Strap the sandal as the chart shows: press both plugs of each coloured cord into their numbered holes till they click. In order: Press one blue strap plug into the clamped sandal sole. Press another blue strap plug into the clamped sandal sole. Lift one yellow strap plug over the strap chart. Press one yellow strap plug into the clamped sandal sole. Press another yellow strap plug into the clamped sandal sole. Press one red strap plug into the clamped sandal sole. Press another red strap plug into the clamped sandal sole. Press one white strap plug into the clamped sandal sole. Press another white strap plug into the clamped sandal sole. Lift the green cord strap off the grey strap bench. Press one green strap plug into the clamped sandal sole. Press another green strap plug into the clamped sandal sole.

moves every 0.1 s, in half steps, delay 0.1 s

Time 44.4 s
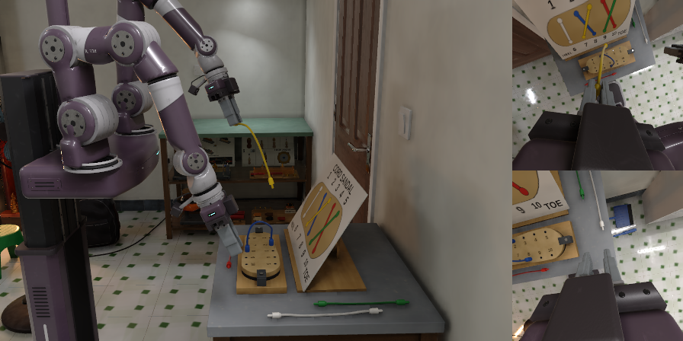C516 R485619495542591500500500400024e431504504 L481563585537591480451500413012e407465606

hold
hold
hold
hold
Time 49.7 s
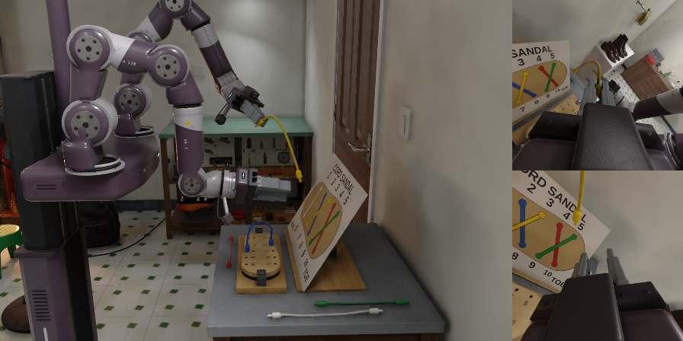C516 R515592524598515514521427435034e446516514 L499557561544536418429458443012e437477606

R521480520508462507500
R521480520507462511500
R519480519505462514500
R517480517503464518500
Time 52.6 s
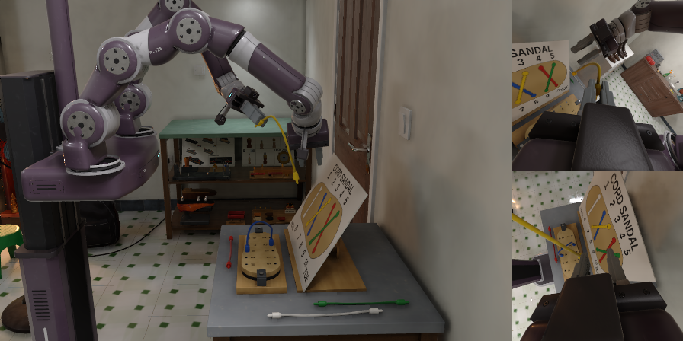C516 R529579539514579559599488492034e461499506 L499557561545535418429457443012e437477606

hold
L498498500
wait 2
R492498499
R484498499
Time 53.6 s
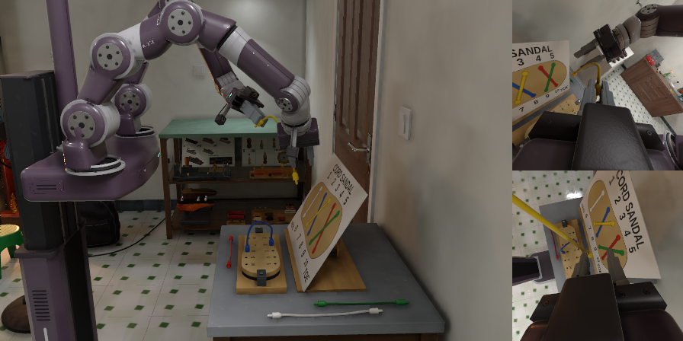C516 R523579539517582555599484493034e457494507 L499557561544535418429457444012e437477606

R475528518483500491500
R493536520
R505536518
R505526512
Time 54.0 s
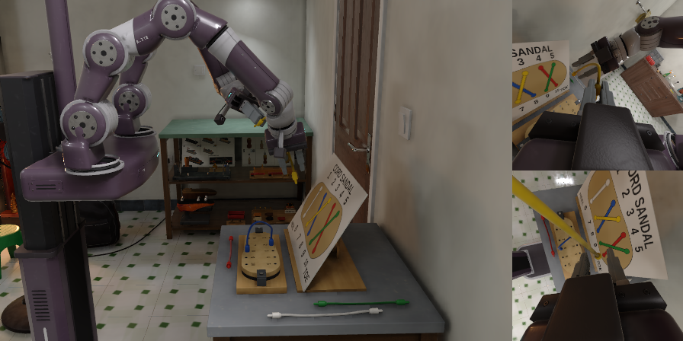C516 R519586543522586547597478494034e454493512 L499557561545535418429457443012e437478606

R501514508
R498506506
R498502504
hold
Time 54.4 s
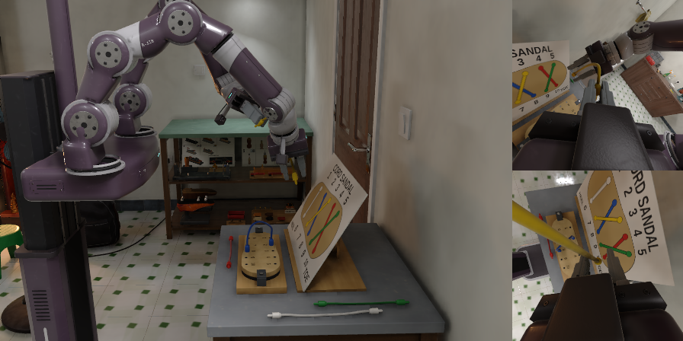C516 R520589544522586547597478494034e455494512 L499557561545535418429457443012e437477606

hold
hold
hold
hold
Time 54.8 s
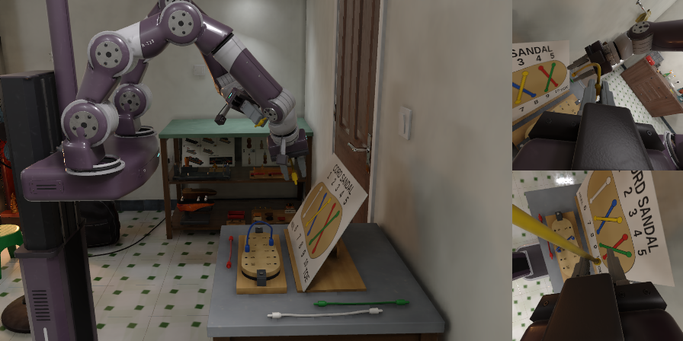C516 R520589545522586547597478494034e455495513 L499557561544535418429457443012e437477606

hold
hold
hold
R498498500500500500466
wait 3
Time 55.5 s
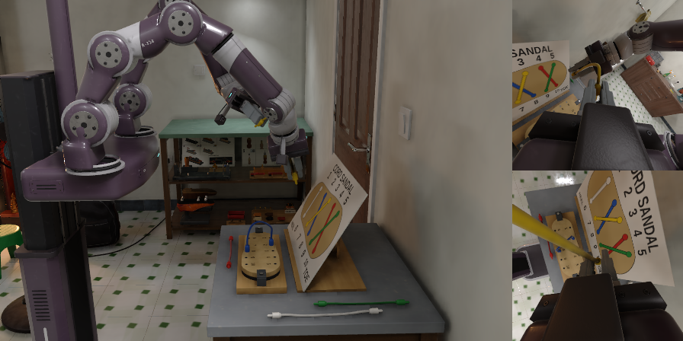C516 R520589545522586547597478494013e455495513 L499557561544535418429457443012e437477606

hold
hold
L498498500500500500522
hold
hold
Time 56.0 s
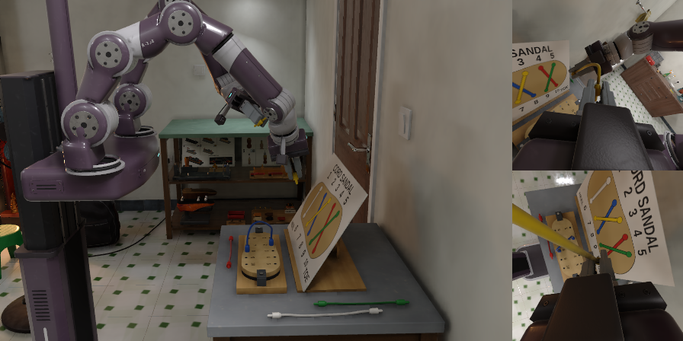C516 R520589545522586547597478494012e455495513 L499557561544535418429457443029e437477606

hold
hold
hold
R496498502498496496500 L491494509
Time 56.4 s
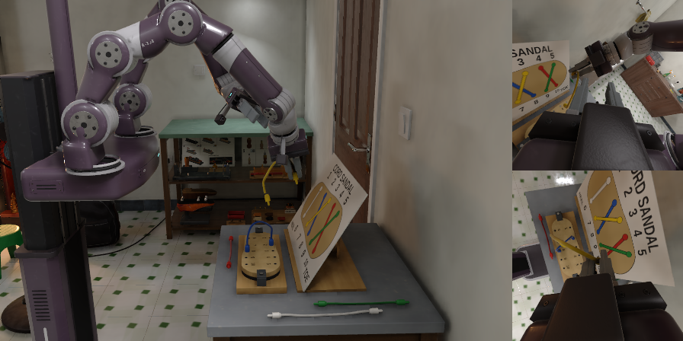C516 R520589545522586547597478494012e455495513 L499557561544535418429457443034e437477606

R492498503492492493500 L484486523
R483500513485484487500 L473476546502500500500
R472500524479476480500 L464474560506498500500
R457502541474466474500 L462496551516494505500
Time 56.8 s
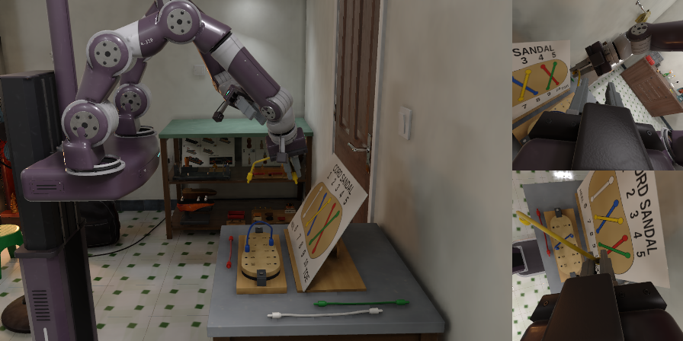C516 R519589545523587544596473501012e454493514 L496554566545536418430457443034e433476608

R448504550468460472500 L468526530527488510500
R453504545470462472500 L471556512535486513500
R466502532476470476500 L472578504537486513500
R481500517483480485500 L470596500535486513500
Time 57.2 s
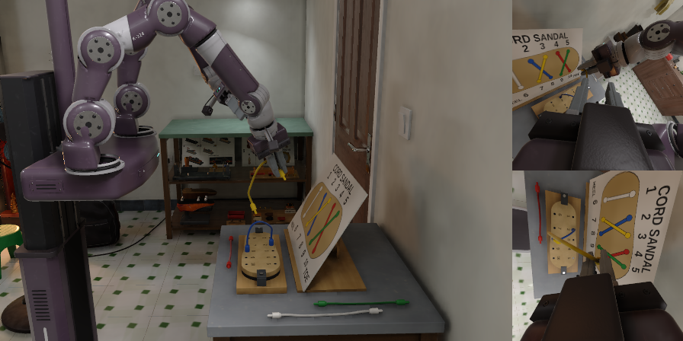C516 R510590555531589533585458532012e446490521 L490559573548551428436464432034e424472608

R489500507491486491500 L468604498535486515500
L466610496537486515500
L466610494537486513500
R498498498500500500500 L469604492537486513500
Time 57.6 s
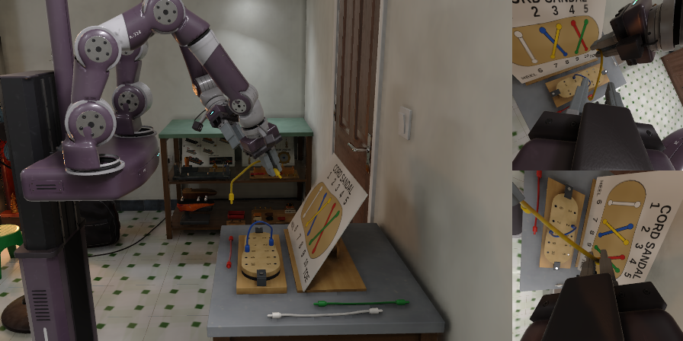C516 R507590557535589529577455545012e443489524 L484580573548571448447477419034e428475603

L473594492537484513500
L478572494533486512500
L482552497529488510500
L486532497522492508500
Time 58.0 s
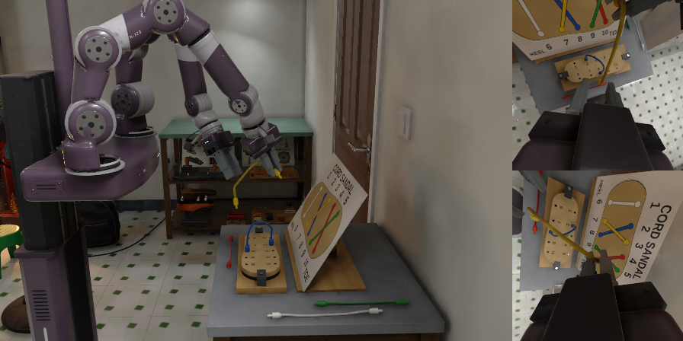C516 R507590557535589529577455545012e443489524 L479600571544585473457494410034e433484593

L490516497514494505500
L496504500508496503500
L498500500
hold
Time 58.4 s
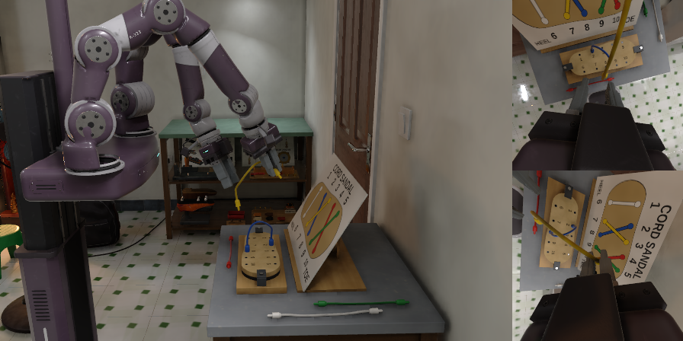C516 R507590557535589529577455545012e443489524 L477605571541590485461502408034e433487588

hold
hold
hold
hold
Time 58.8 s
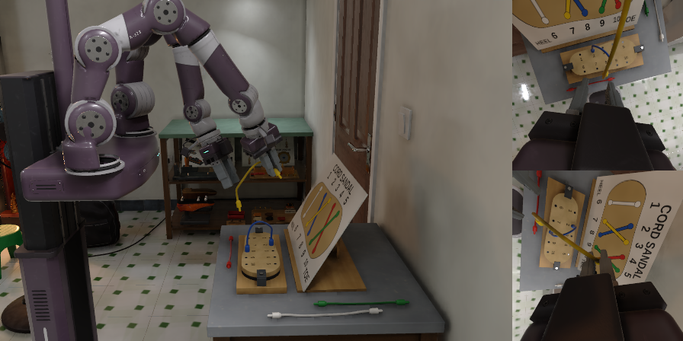C516 R507590557535589529577455545012e443489524 L477605571541590485461503408034e433487588

hold
hold
hold
hold
L498504500496502498500
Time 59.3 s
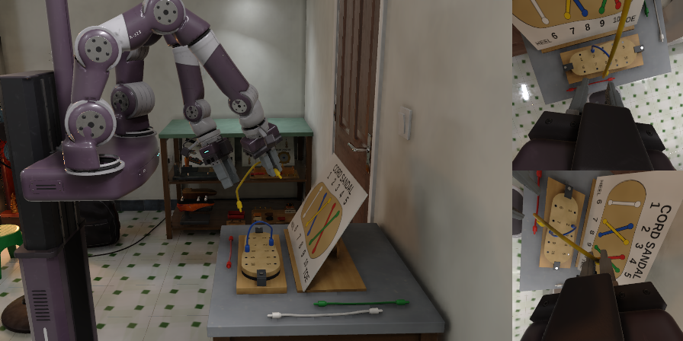C516 R507590557535589529577455545012e443489524 L477605571541590485461502408034e433487588

L496508500492504493500
L496510500487508485500
L496510498481512481500
L496510498478514476500
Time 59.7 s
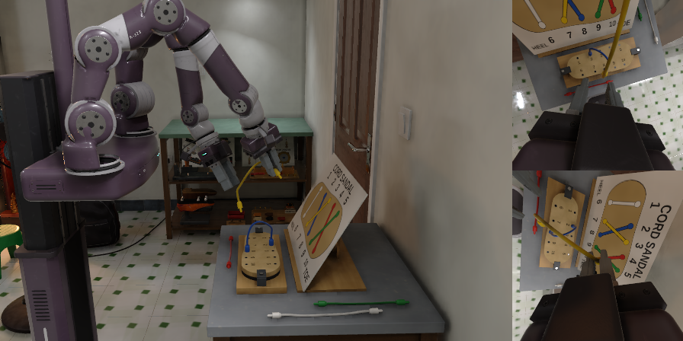C516 R507590557535589529577455545012e443489524 L477606571547585477457500410034e434489589

L496510496474516474500
L496508496472516472500
L498508496472516472500
L498508496474516472500
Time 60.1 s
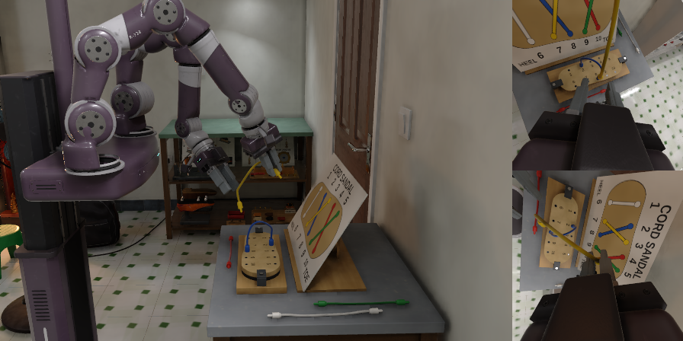C516 R507590557535589529577455545012e443489524 L477609570559568455446492417034e443501596

L502508494474516472500
L511516485479512478500
L522524475487508485500
L524524472
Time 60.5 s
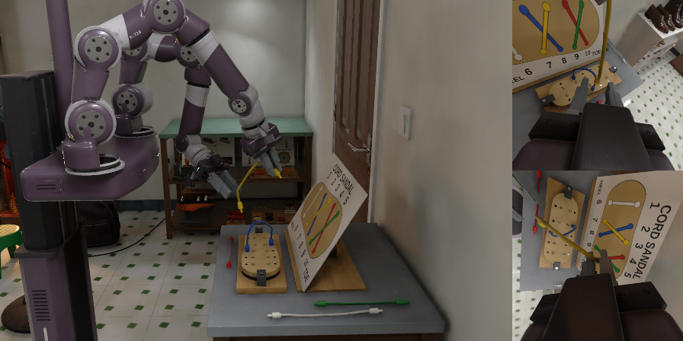C516 R507590557535589529577455545012e443489524 L480613567563551441437489423034e450515600

L522518475498502498500
L513512483
L509508491
hold
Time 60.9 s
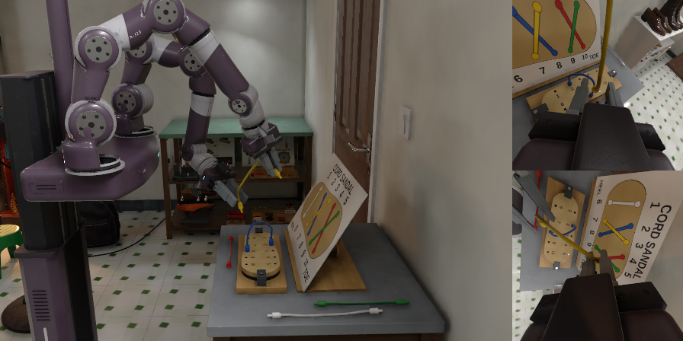C516 R507590557535589529577455545012e443489524 L484616563563550440436489424034e451518598

hold
hold
R498498500 L502502496500498496500
L506504494498498494500
L504504496
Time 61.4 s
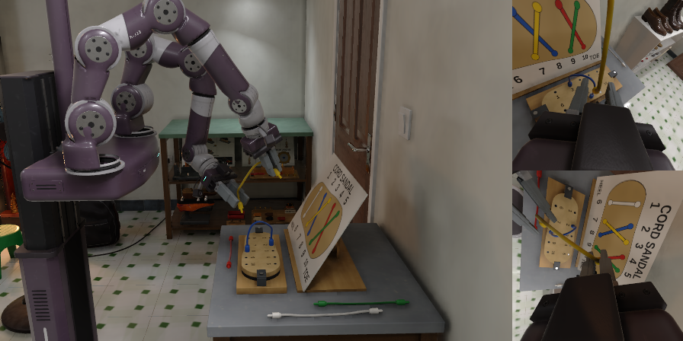C516 R507590557535589529577455545012e443489524 L484616563564549441436490424034e452519597

hold
hold
hold
L498498500500500500466
hold
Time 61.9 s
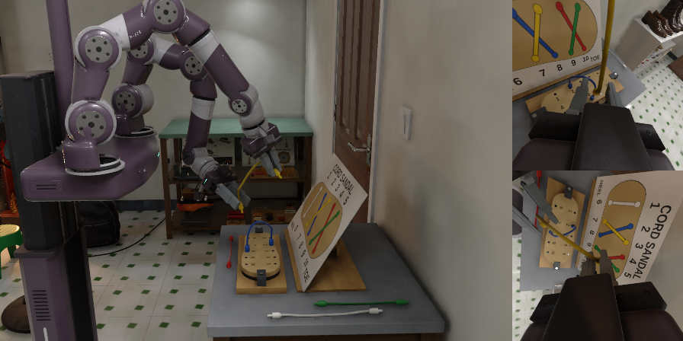C516 R507590557535589529577455545012e443489524 L485617562565548440436491423034e452521596

hold
hold
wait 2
R496506502502502502500 L502502500502498500500
R496516502507506509500 L506506502504496502500
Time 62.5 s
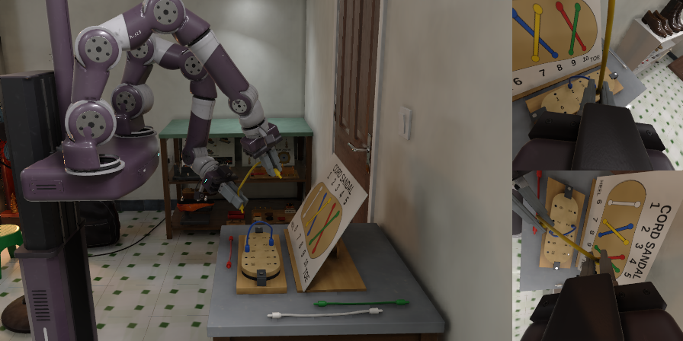C516 R507590557535589529577455545012e443489524 L485617562565548440436490423012e452521596

R494526502515514517500 L508510505506494506500
R496534502522520526500 L510512505509492509500
R496544504530524532500 L510516505513488513500
R494554504534526534500 L510522505517484515500
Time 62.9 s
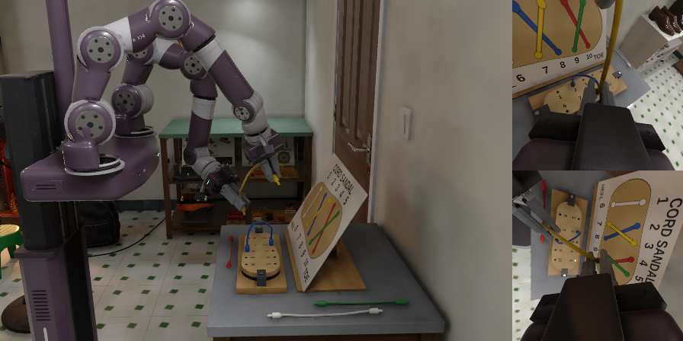C516 R507595558528590534586461533012e447493523 L487619563565552445440491421012e452520595

R494564502533528536500 L510528505519482517500
R494572502533528536500 L508532505519482517500
R496580502534528534500 L506536504519482517500
R496584502530526532500 L504540504519484517500
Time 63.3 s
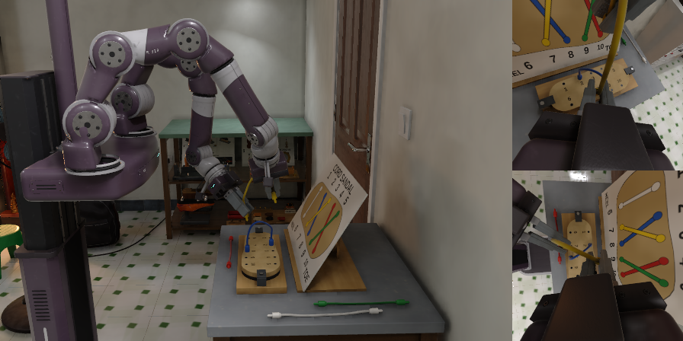C516 R506609558512585551598481509012e458505520 L489625564564566459450494413012e452518588

R496588500522520524500 L502546502517486515500
R496588500515514515500 L502552502513488513500
R494582500 L500548502508492507500
R494572500 L500538502
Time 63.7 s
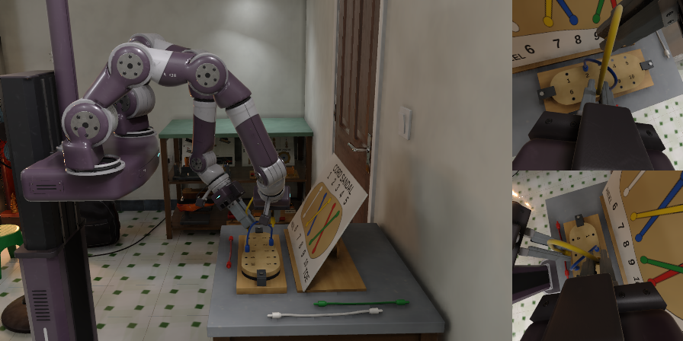C516 R506627559504577563600500493012e468524517 L491635565559576474460499408012e453522581

R496556500 L498526502
R496540500 L498518502
R498524500 L498510502
R498514500500500500500 L498506500
